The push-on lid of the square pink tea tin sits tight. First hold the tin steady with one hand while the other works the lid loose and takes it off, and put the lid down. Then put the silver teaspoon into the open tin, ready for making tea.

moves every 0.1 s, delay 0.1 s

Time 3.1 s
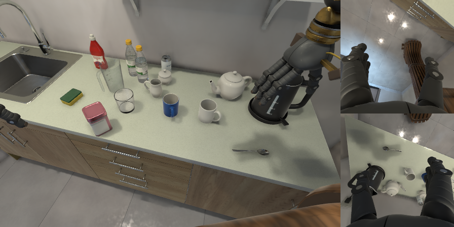C548 R578574339500600500401500484126t500425645i523574647m500574647r477574647e610479268 L395576310500600500599500516126t500576645i523426647m500426647r477426647e386479234

hold
Ri500503499r500503499
Ri500511495r500511495
Ri500517491r500517491
Ri500519489r500519489
Ri500516489r500516489
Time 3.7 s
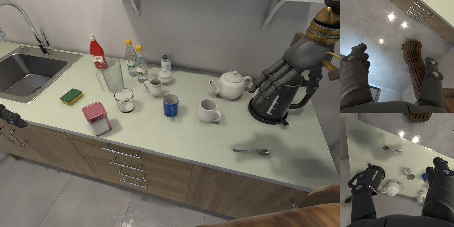C548 R578574339500600500401500484126t500425645i523586641m500574647r477586641e610479268 L395576310500600500599500516126t500576645i523426647m500426647r477426647e386479234

Ri500512491r500512491
Ri500508493r500508493
Ri500505496r500505496
hold
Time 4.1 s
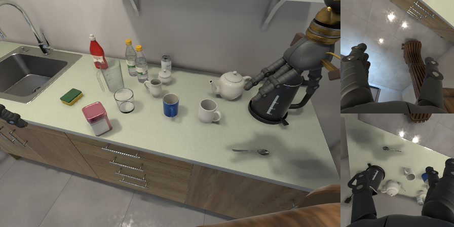C548 R578574339500600500401500484126t500424645i523601630m500574647r477601630e610479268 L395576310500600500599500516126t500576645i523426647m500426647r477426647e386479234

hold
R499500499500500501500
R497500499500500502500
R495500499499501503500
R492501499499501504500
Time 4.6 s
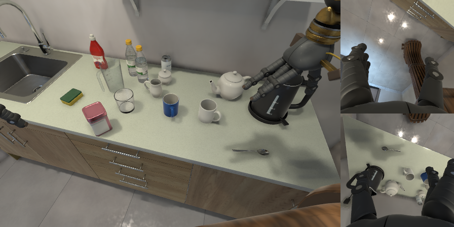C548 R577574339498600500401498485126t500424645i523603629m500574647r477603629e611479268 L395576310500600500599500516126t500576645i523426647m500426647r477426647e386479234

R490501499499501506500
R488501498499501507500
R487501498499501508500
R485500498498501509500
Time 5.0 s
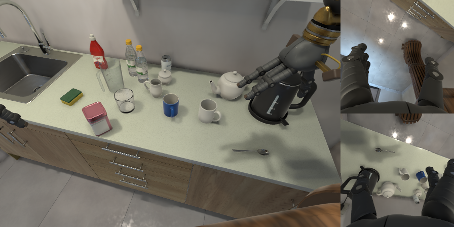C548 R572575338489599498402489486126t500424645i523603629m500574647r477603629e611479269 L395576310500600500599500516126t500576645i523426647m500426647r477426647e386479234

R483499499498502511500
R481498500499503512500
R480498500499503513500
R479496501498503513500
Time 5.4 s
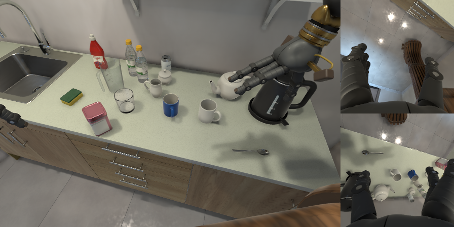C548 R564575338472596496404472490126t500424645i523603629m500574647r477603629e613481270 L395576310500600500599500516126t500576645i523426647m500426647r477426647e386479234

R478494502498504514500
R478493503499505515500
R478492504499505516500
R478490506499506517500
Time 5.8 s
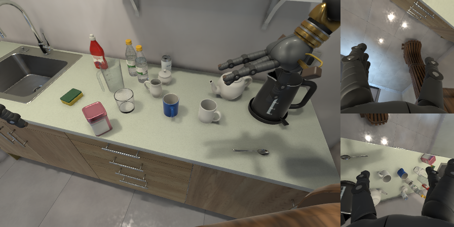C548 R553572339452588496412452497126t500424645i523603629m500574647r477603629e614483271 L395576310500600500599500516126t500576645i523426647m500426647r477426647e386479234

R479487509499507517500
R480486511500508517500
R481485512500509518500
R482483514499510518500
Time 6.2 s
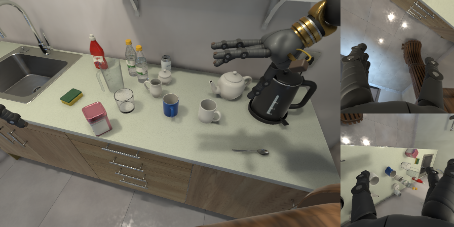C548 R544566343431572502428431507126t500424645i523603629m500574647r477603629e617486272 L395576310500600500599500516126t500576645i523426647m500426647r477426647e386479234

R486482517499511517500
R489482519500511517500
R492482520500512517500
R495482522499513517500
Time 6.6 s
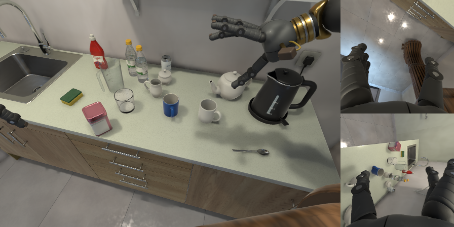C548 R537558351416552514450415518126t500424645i523603629m500574647r477603629e620489274 L395576310500600500599500516126t500576645i523426647m500426647r477426647e386479234

R498482523498514517500
R501482523498514516500
R504482523498514515500
R507481523497514515500
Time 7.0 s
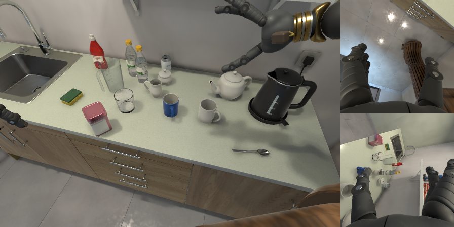C548 R536549362410531531477407529126t500424645i523603629m500574647r477603629e623493275 L395576310500600500599500516126t500576645i523426647m500426647r477426647e386479234

R508480521497513515500 L500499499
R509478520498512515500
R509475518498511516500
R510472517499510516500
